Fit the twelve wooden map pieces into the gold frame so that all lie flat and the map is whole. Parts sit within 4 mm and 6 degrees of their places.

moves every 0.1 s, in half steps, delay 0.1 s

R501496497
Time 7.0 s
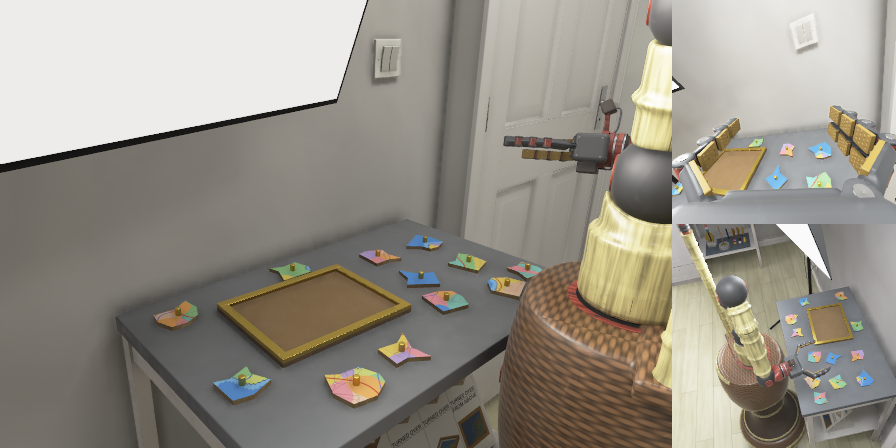C520 R594554516418507557557526578132e631451448

B498498500
B491494500
B482488500
B472481500
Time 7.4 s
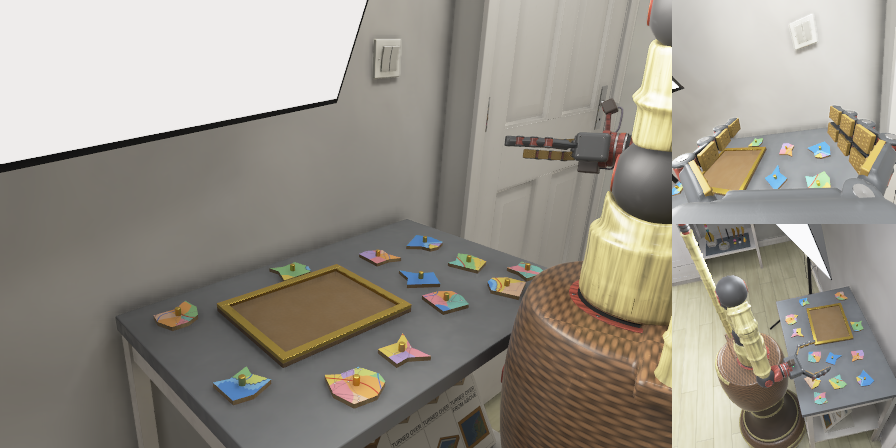C520 R597554516418507557557526578132e635451448

B465476499
B459472499
B455470499
B454468500
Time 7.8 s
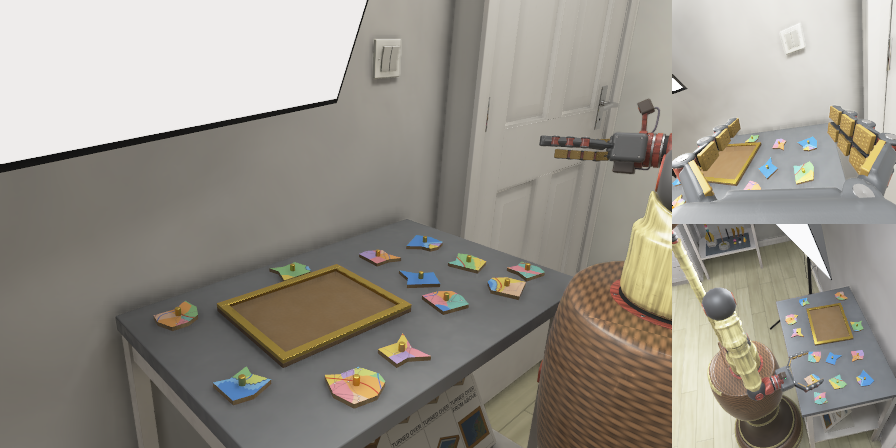C520 R614554516419507558557526578132e648451448

B455469500
B458471499
R496498497 B463475499
B470480499
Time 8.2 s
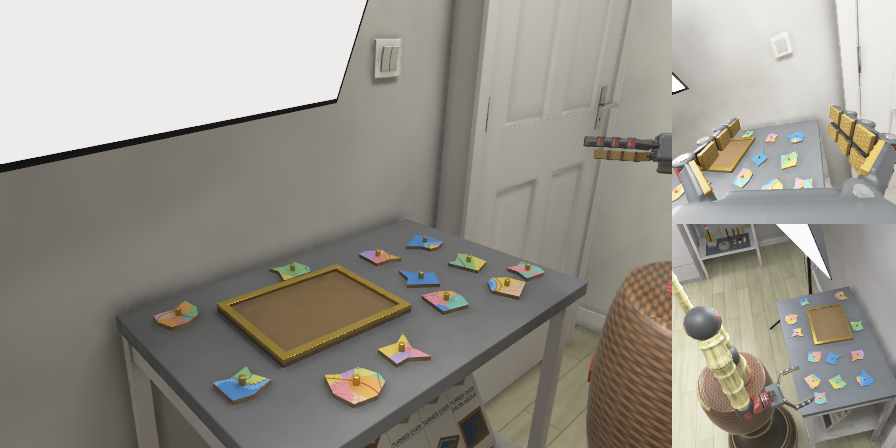C520 R636554516419507558557526578132e670451448

B479486500
B489492500
hold
hold
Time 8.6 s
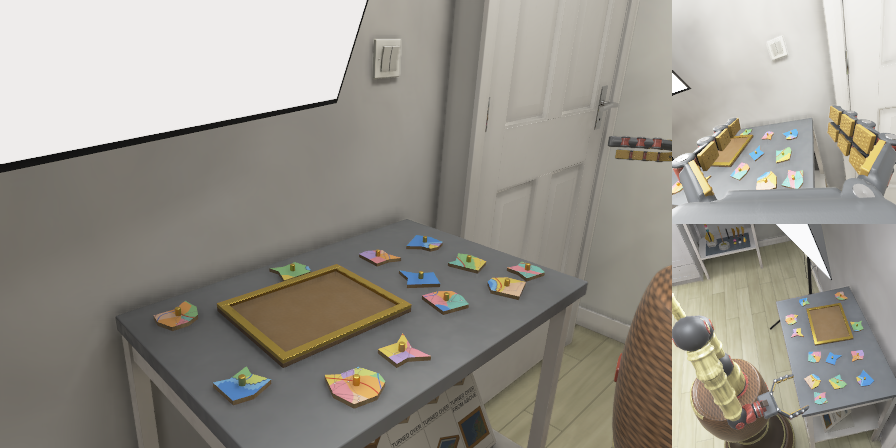C520 R645554515419507558557526578132e681451448

hold
hold
hold
hold
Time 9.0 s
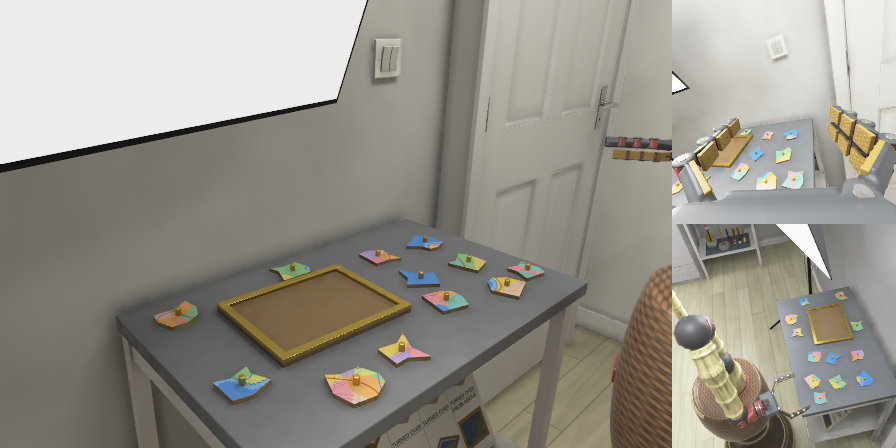C520 R644554516419507558557526578132e681451448

hold
hold
R490496494501496497460
R478496489501492497460
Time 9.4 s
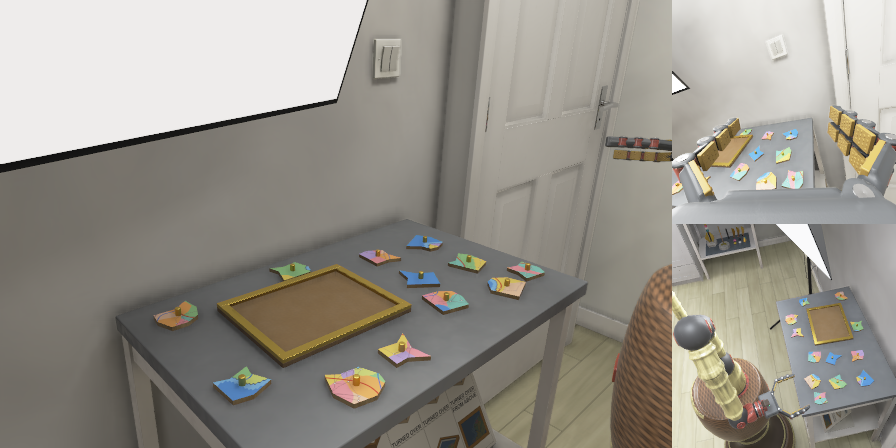C520 R644554516419507558557526578132e681451448

R456498481502484495460
R436500474501476490500
R411500462503464485500
R395500450504456482460
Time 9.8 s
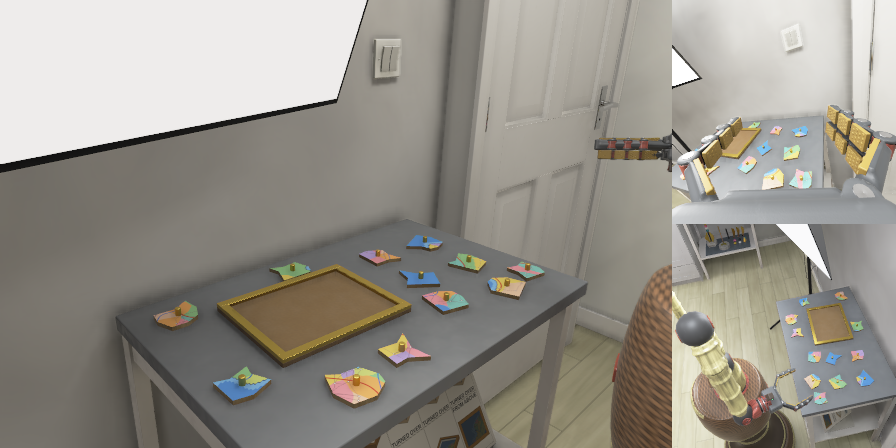C520 R634554512412511547548522585124e678450448

R390502439505450479460
R393502433506446478460
R403504430508446477460
R413506427510446476460
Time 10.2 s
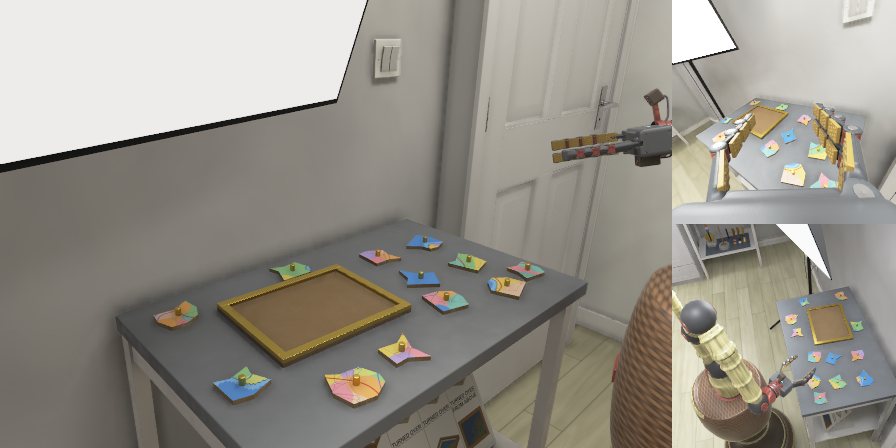C520 R613555501404523515519514597088e669447445

R421508427511446478460
R431508428514446479460
R440508430515448478460
R449508435518448479468
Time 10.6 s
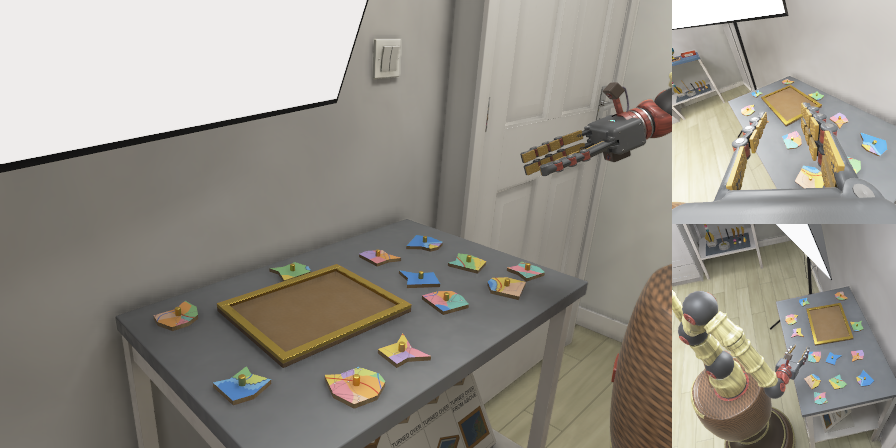C520 R598558487409538483484506599052e663445442

R454510436518448479500
R461510441519448481500
R467510447521450480500
R472510453522450481500
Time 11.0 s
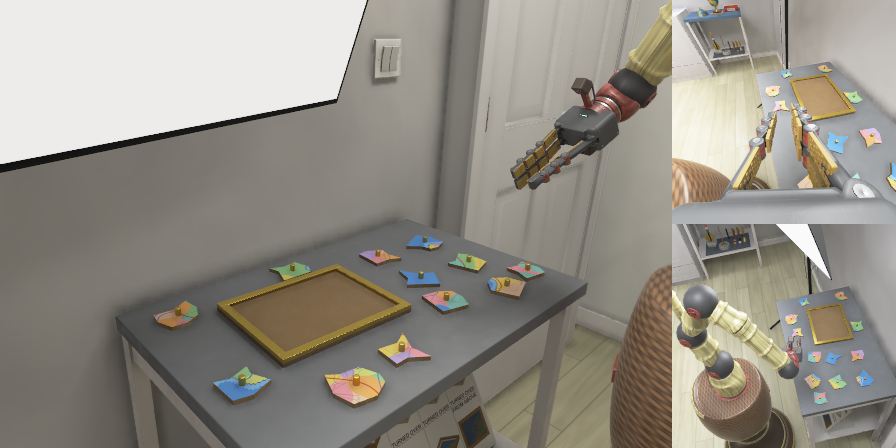C520 R589560474426554459451499587024e658443439

R475508459525450484500
R478508464525450484500
R479506470526450486500
R479506475527450487500
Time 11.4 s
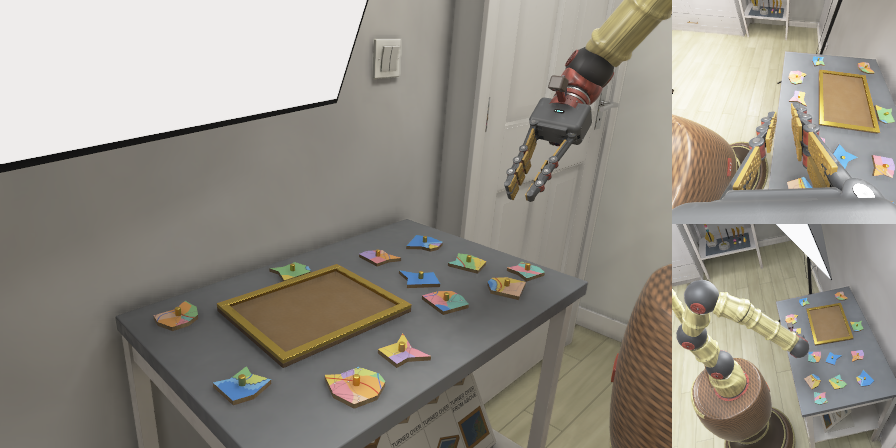C520 R583563466454571448421493561024e653442438

R477502483528452489500
R475502488529452491500
R473500492530452493500
R470498496531452494500
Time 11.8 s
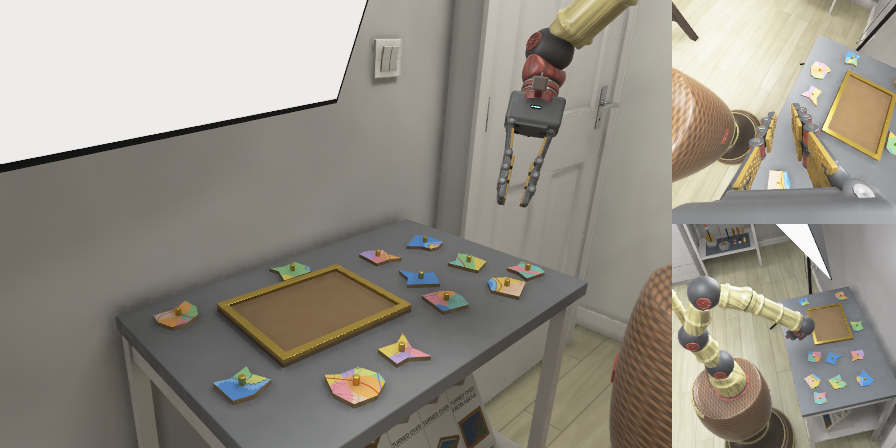C520 R579564464474583451406490533024e650441437

R464494501532452496500
R461494503530452497500
R453490505531452499500
R447488508533454502500
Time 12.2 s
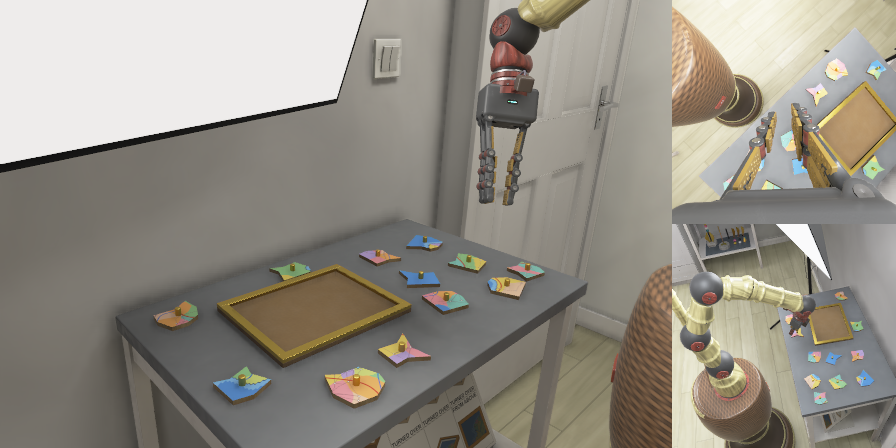C520 R571564464492593464401490497024e645441436

R440484507534454504500
R435482506532454505500
R425478504532452508500
R417476502533452510500
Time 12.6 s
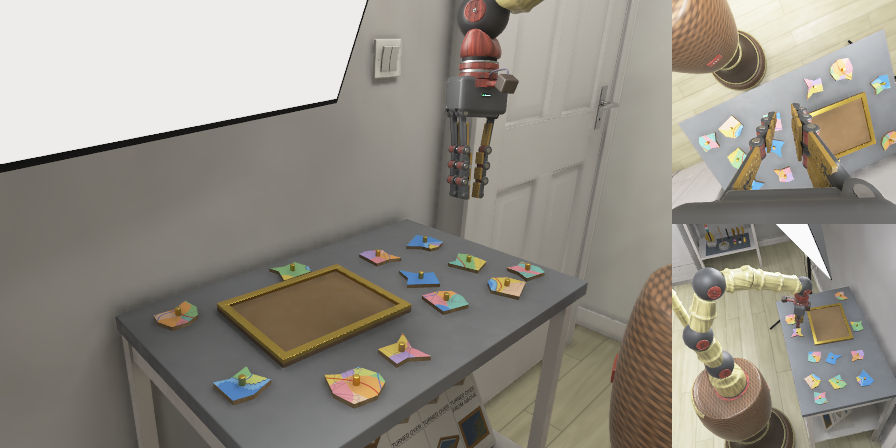C520 R558561466498599485407493463024e640441434

R412470498532454512500
R412470493529458512500
R420472491525462512500
R431474490520468512500
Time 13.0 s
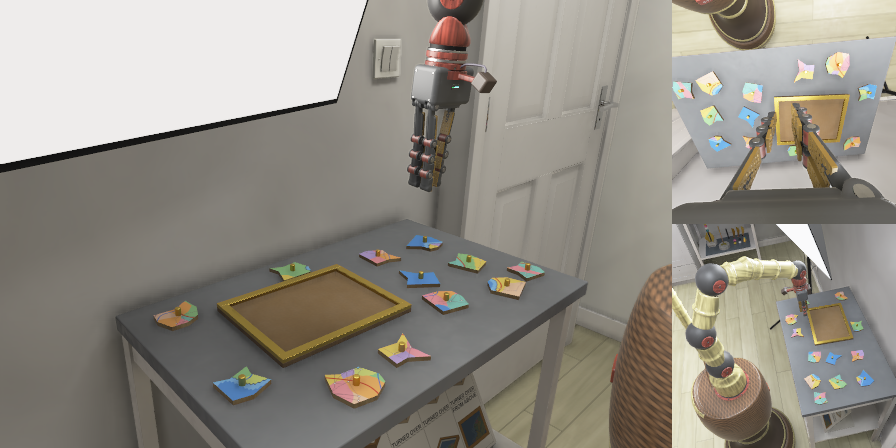C520 R540556465493600505424498435024e635442431

R452480492514478508500
R472486495508488507500
R490492499
hold
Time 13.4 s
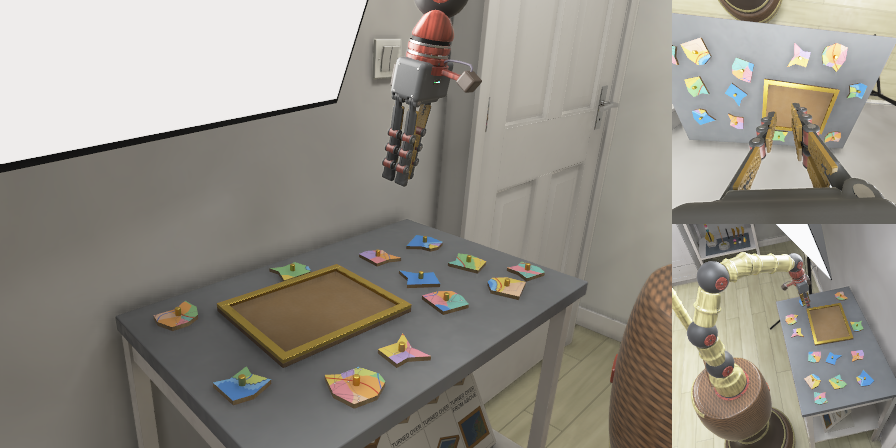C520 R530553463487598512434501425024e632443430

hold
hold
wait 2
R505494502
R507492501
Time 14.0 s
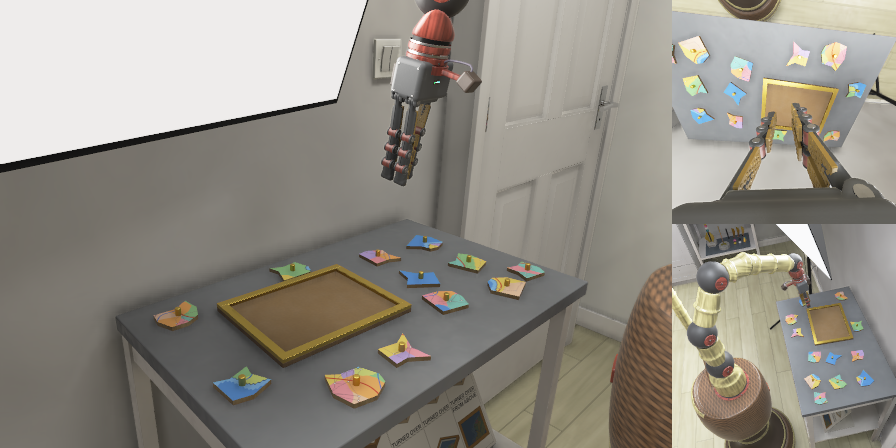C520 R530553463487598512434500425024e632443430

hold
hold
R503498501500498500500
hold
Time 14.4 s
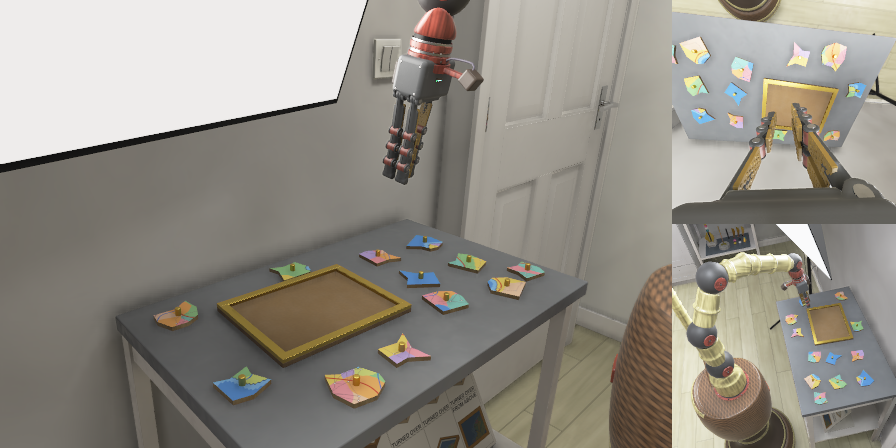C520 R531553463487598512434500425024e632442430

R503500501
R503506501e494514501
R504520500e494528501
R504534500e494542501
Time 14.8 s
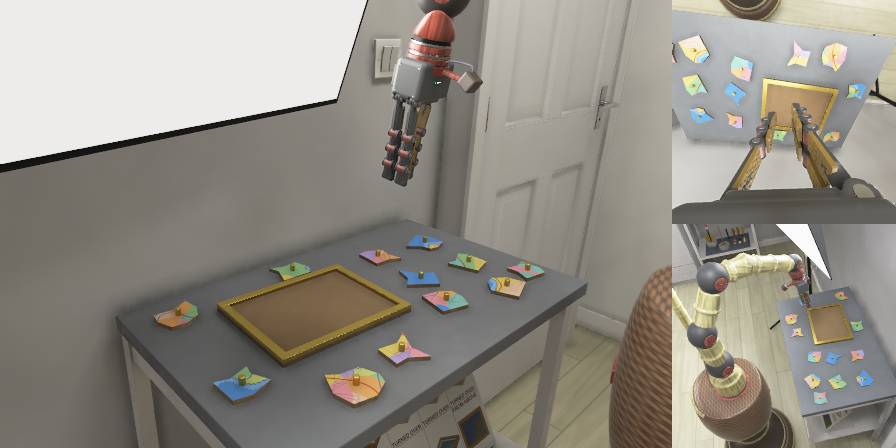C520 R531555463487598512434500425024e632445430

R503546501e492548502
R503556501e488552504
R503556501e490552503
R503546501e494550501
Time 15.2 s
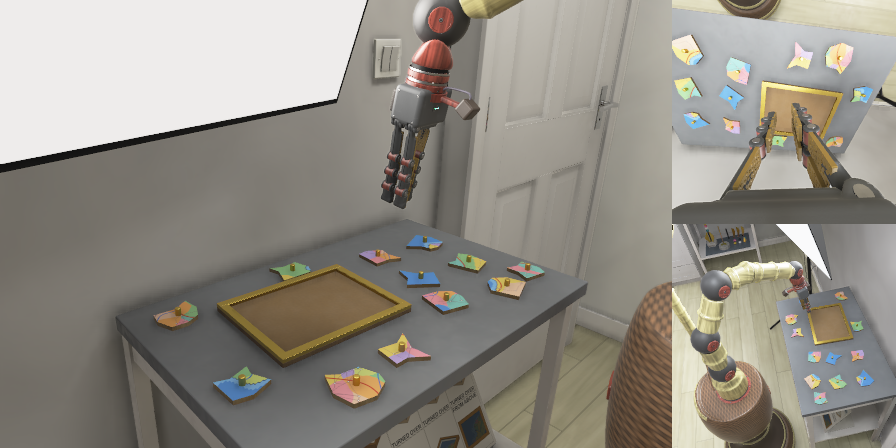C520 R531565463487598512434500425024e632452430

R504542500e494550501
R504542500e494550501
R504544500e492550502
R503544501e492550502
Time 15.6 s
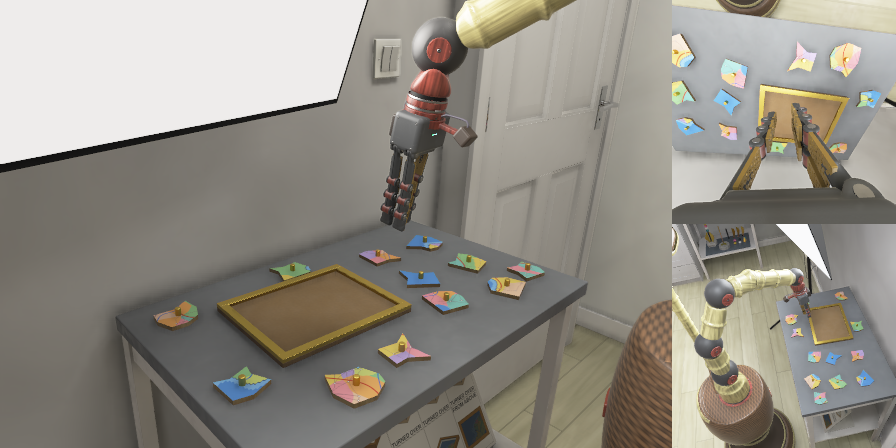C520 R531574463487598512434500425024e632461430

R503542501e494550501
R503544501e494550501
R503542501e494550501
R503534501e496548502
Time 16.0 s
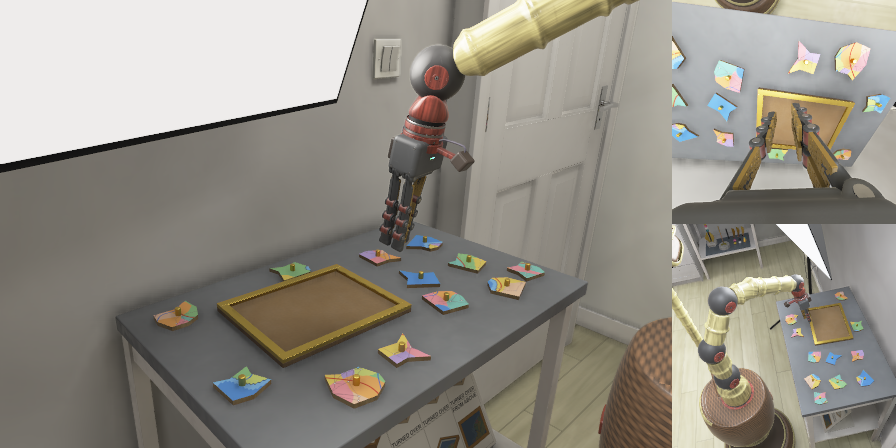C520 R531584463487598512434500425024e632471430

R503520501e498536501
hold
hold
hold
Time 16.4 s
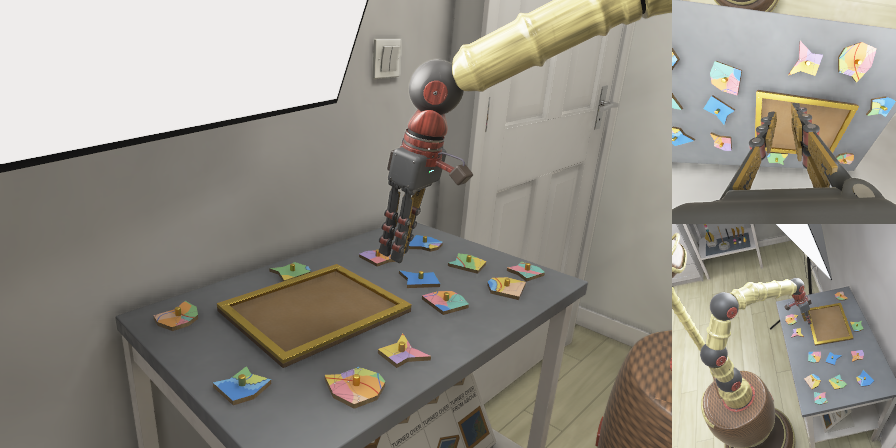C520 R531588463486598512434500425024e632478430

hold
hold
R515502506
R528506514501496502500
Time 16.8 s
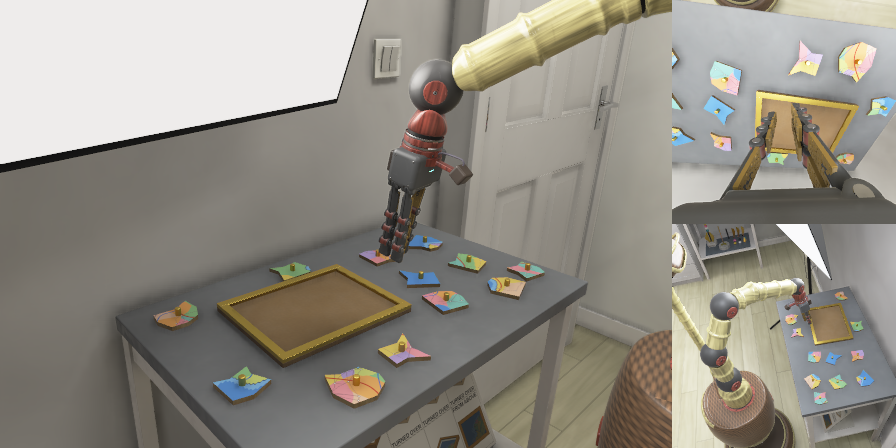C520 R531588463487598512434500425024e632478430

R550516530502492504500
R569524540502488504500
R586530549504486503500
R592532552504484503500
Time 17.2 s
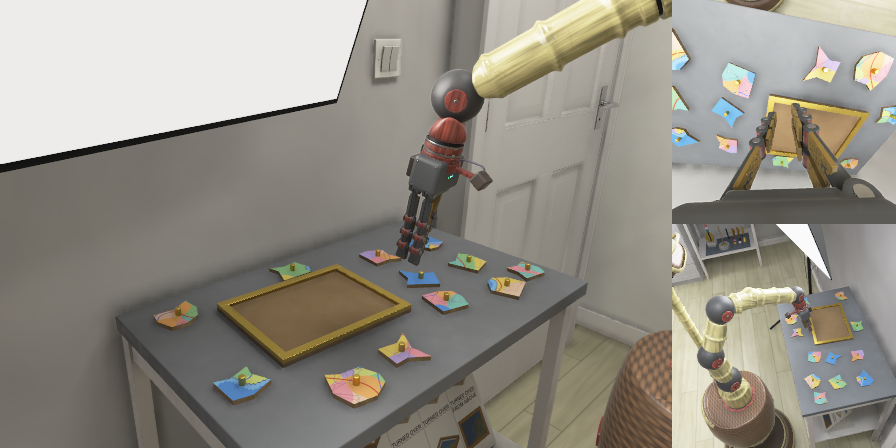C520 R541592469484598512439499421024e638477430

R595534553504484503500
R593534554504484503500
R594534556504484503500
R594536556504484503500
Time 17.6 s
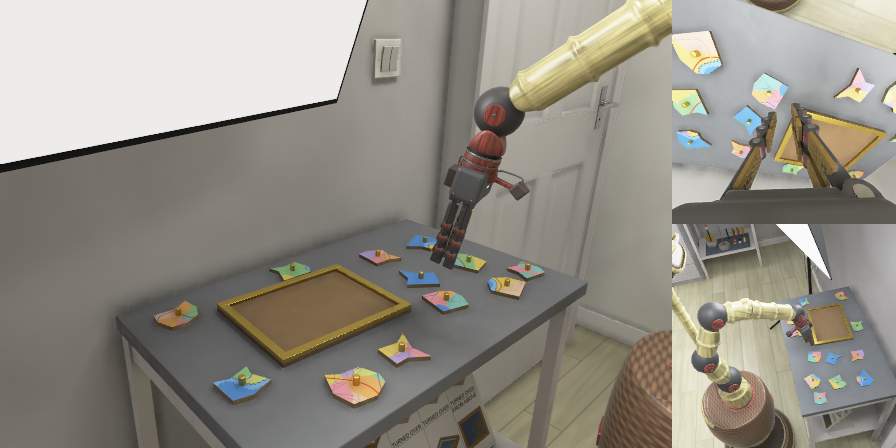C520 R559599480480597512449500414024e648476429

R596536555504484503500
R596534555504484503500
R597526557504484503500
R597520557504482503500
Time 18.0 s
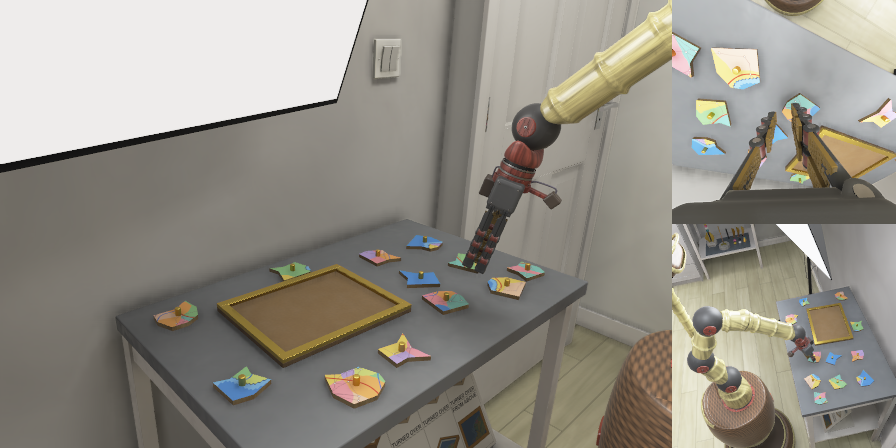C520 R578607491476596510459499409024e654476428

R592520552504484503500
R581524545504486503500
R553528530
R527526517502496499500
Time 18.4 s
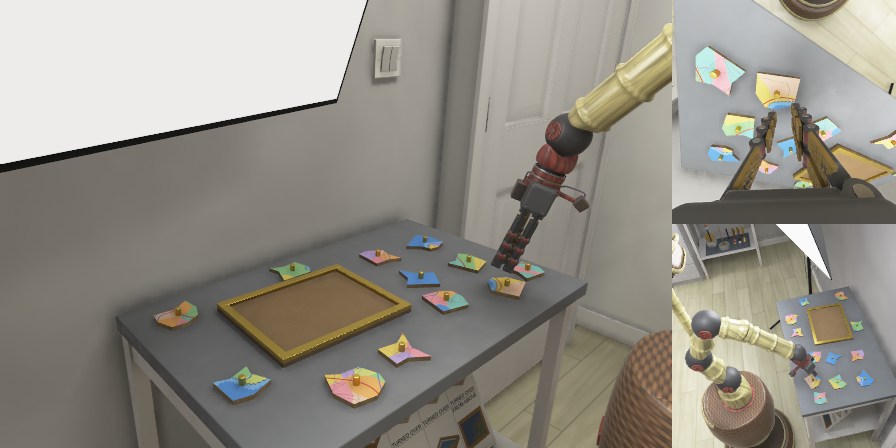C520 R594612501472595509469500405024e657477429

R509516504
hold
hold
R502496499
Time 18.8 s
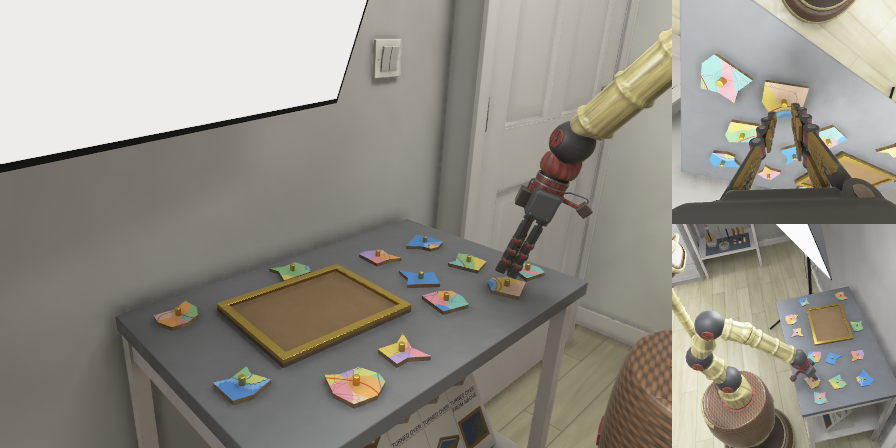C520 R596615502472596509470500405024e656478431

hold
hold
hold
R499496498
hold
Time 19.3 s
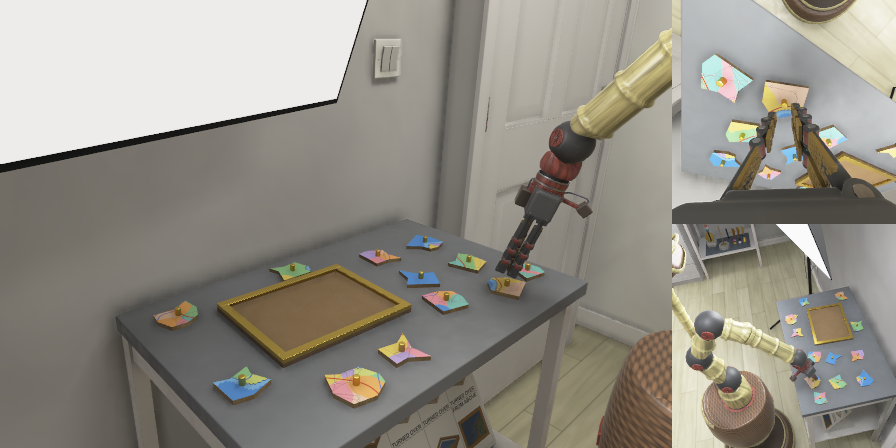C520 R596615502472596509470500405024e656478431

hold
hold
R502508499
R504518498
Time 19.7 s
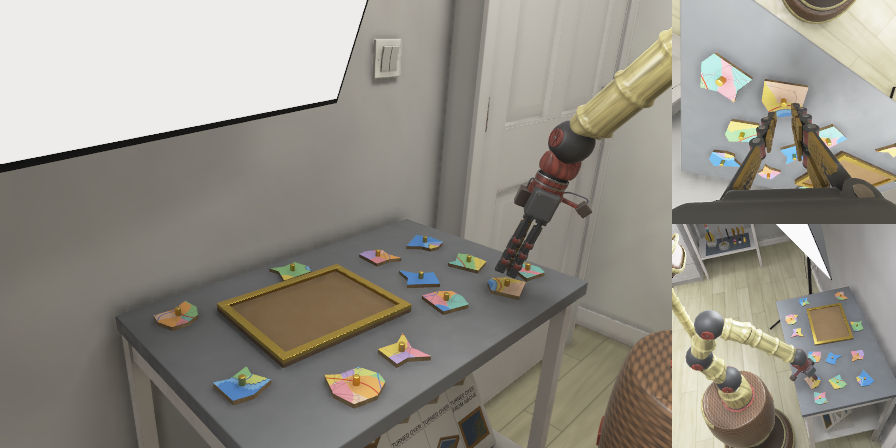C520 R596615502472596509470500405024e656478431

R504526498
R502524499
R502520499
R502510499
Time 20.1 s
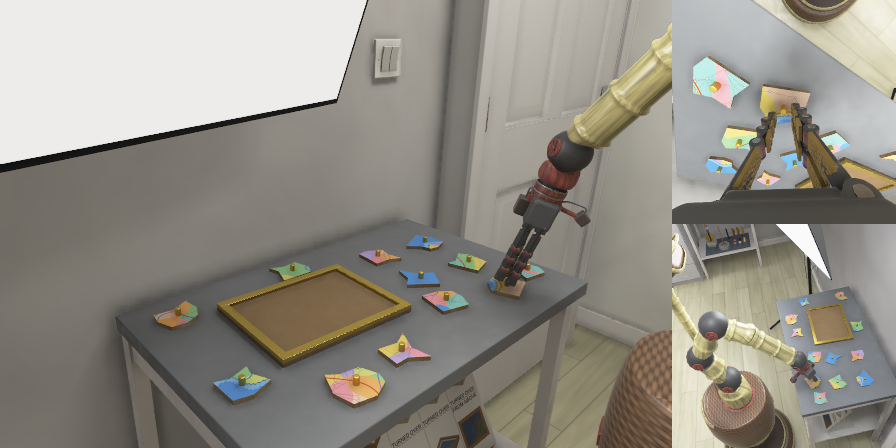C520 R596620502472596509470500405024e655480434

R503502501
R502498499
hold
hold
R502498499500500500482
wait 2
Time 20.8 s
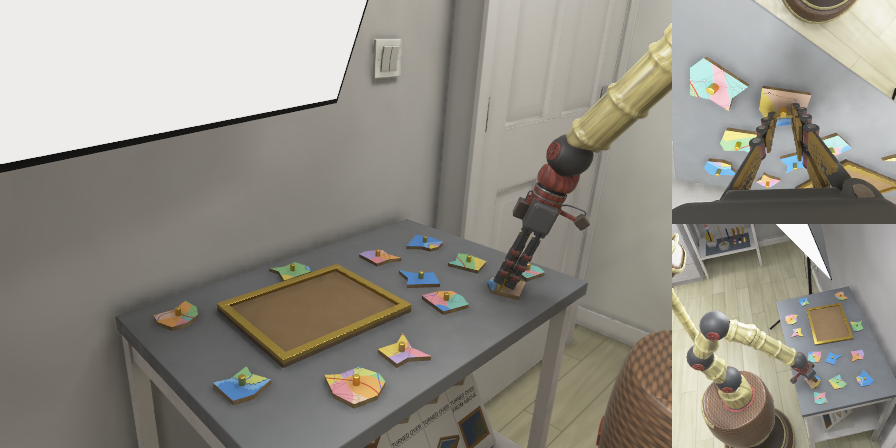C520 R596621502472596509470500405024e654480435

hold
hold
hold
hold
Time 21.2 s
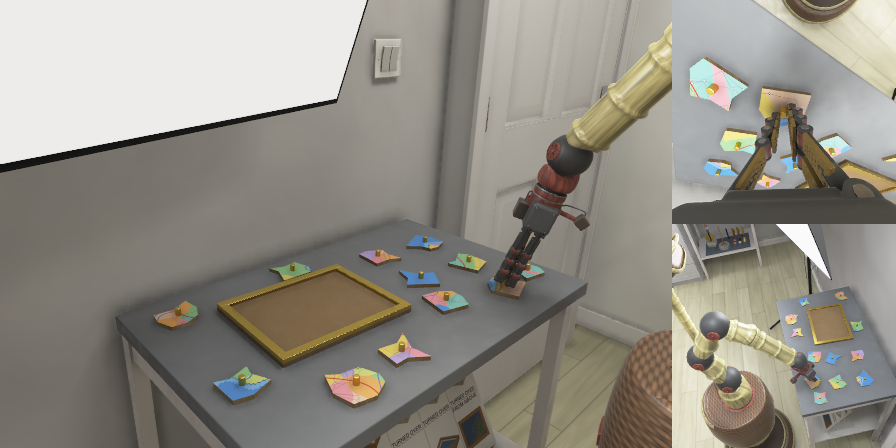C520 R596621502472596509470500405011e654480435

hold
hold
hold
R502488499
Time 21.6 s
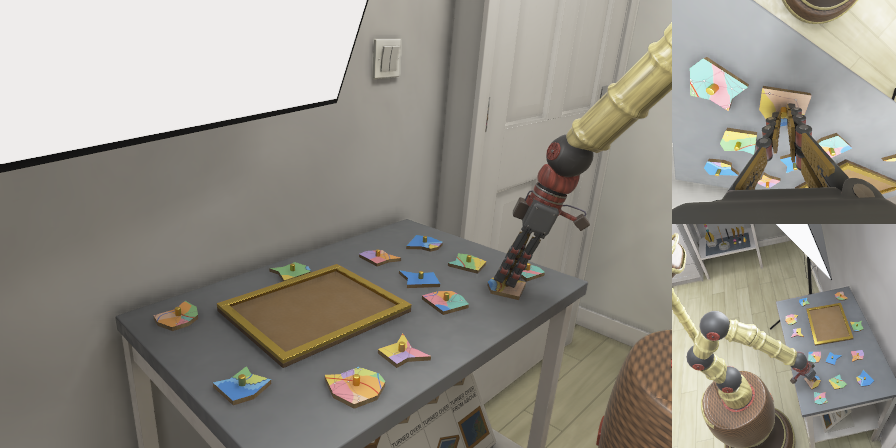C520 R596621502472596509470500405010e654480435

R502474499
R491462496
R473460487500504500500
R445468473498506501500
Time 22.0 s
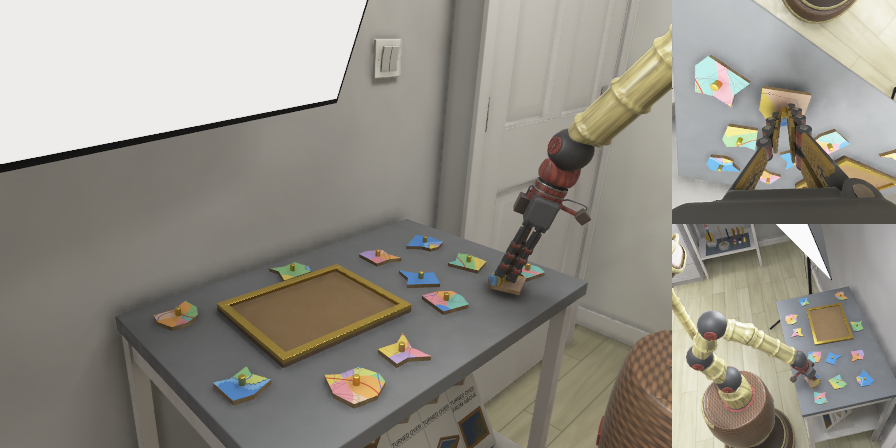C520 R595617502472596509470500405010e655479432

R415480462498508501500
R399490452498510501500
R392494452499510503500
R393494449499510503500
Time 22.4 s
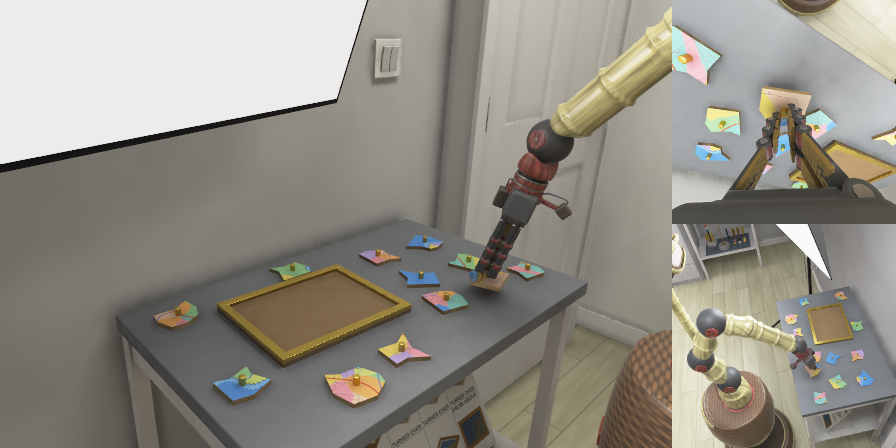C520 R581613495474596511464501407010e652478432

R394492451499510503500
R394490451499510503500
R395490450499512503500
R394490451499512503500
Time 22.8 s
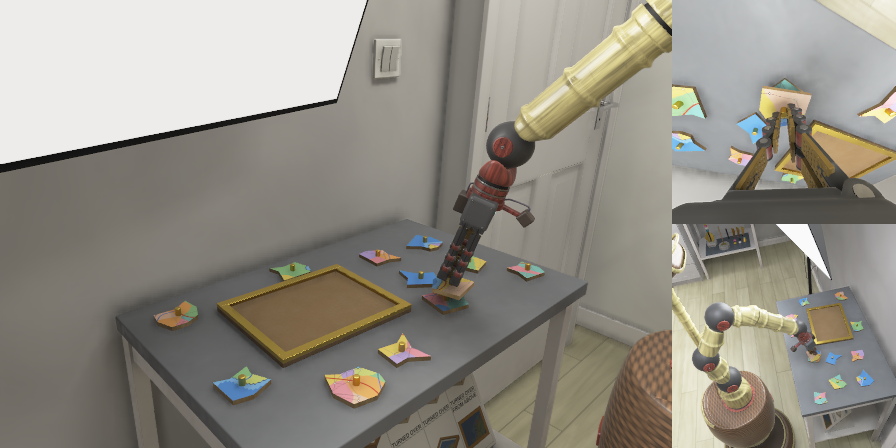C520 R559612486475596513457501410010e643478434

R394494451499510503500
R395496452499510503500
R396498452498510501500
R396496452499510503500
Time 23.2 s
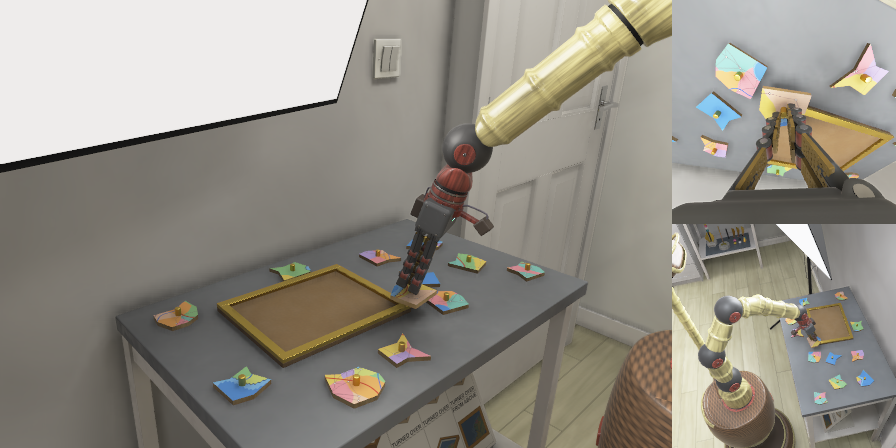C520 R538612476476596516450502413010e631481434

R396498452499510503500
R396496454499512503500
R396498454498512501500
R396496454499510503500
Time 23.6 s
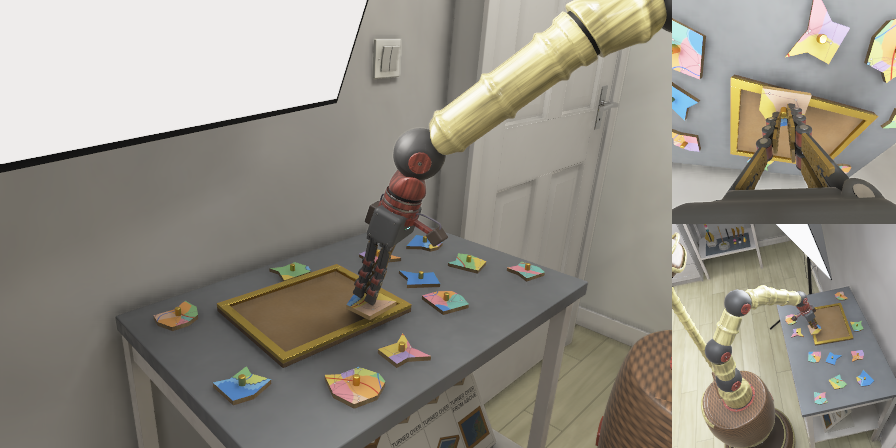C520 R516612466477596518444502417010e616486433

R397498453499510503500
R402498453499510503500
R406498457501510502500
R428504468501506502500
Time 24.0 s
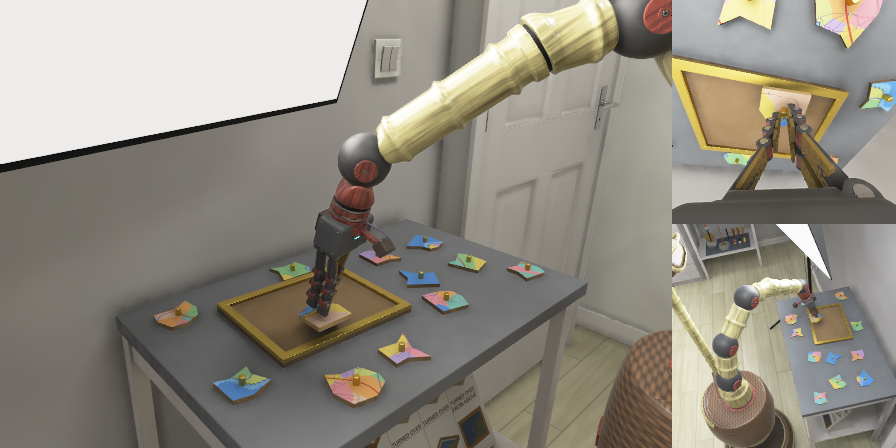C520 R495612457478596519437501422010e601494430

R461510483499504503500
R488512495
R502504499
hold
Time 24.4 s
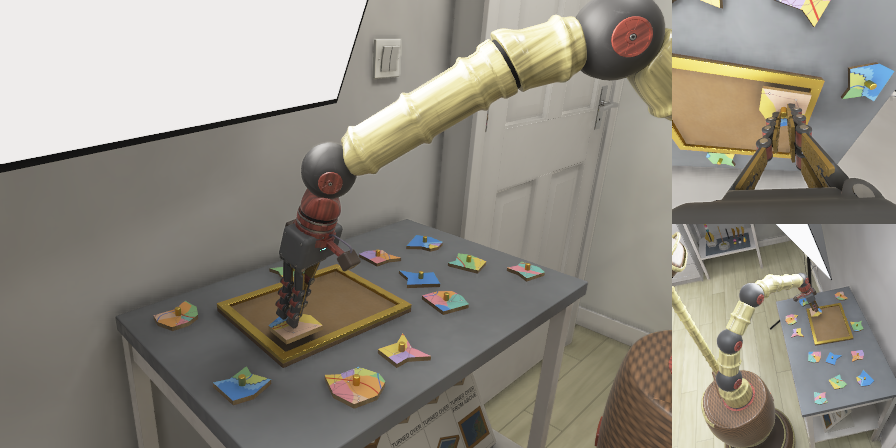C520 R484614452479596520434501425010e592499429

hold
hold
R503498501
R501500502
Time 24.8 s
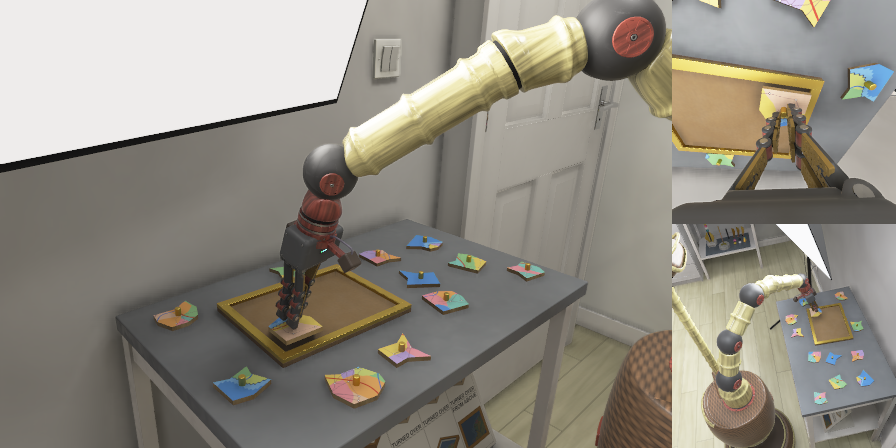C520 R484614452478596520435501424010e592500429

R500504500502498499500
R500508500
R500510500
R503508501
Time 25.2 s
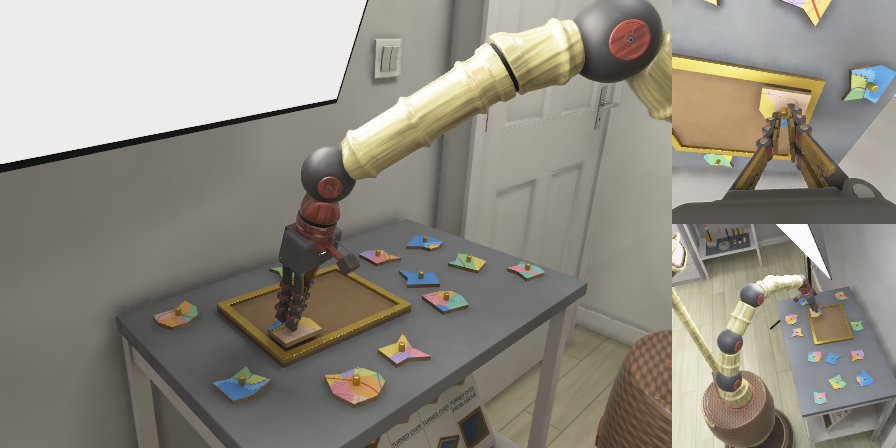C520 R484616452479596520435502424010e591500429

R504506500
R504504498
R503504496
R501502497
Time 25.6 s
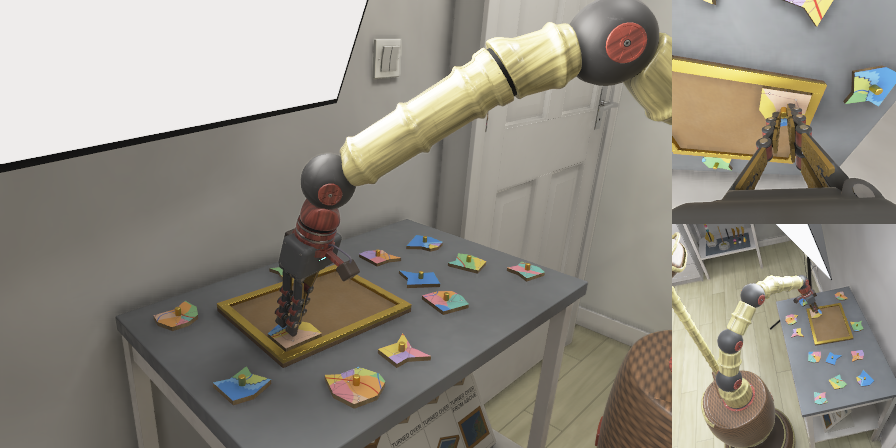C520 R484618452479596520435502424010e591501429

hold
hold
R503498501500500500514
hold
hold
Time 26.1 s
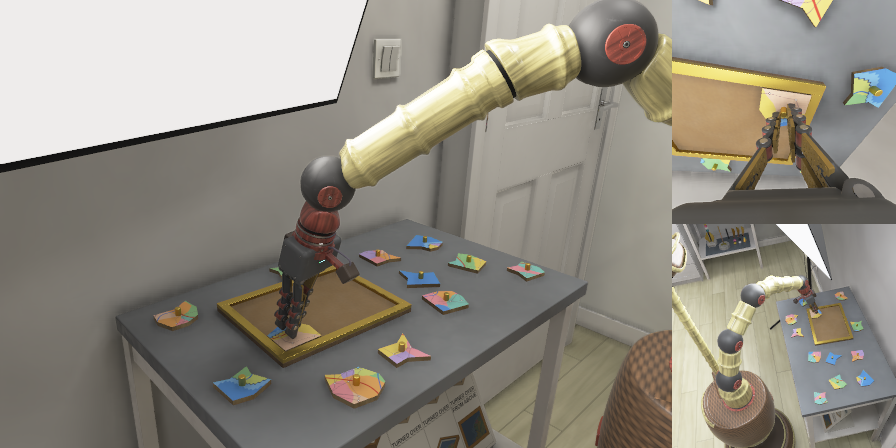C520 R484619452478595520435502424010e590502428

hold
hold
hold
hold
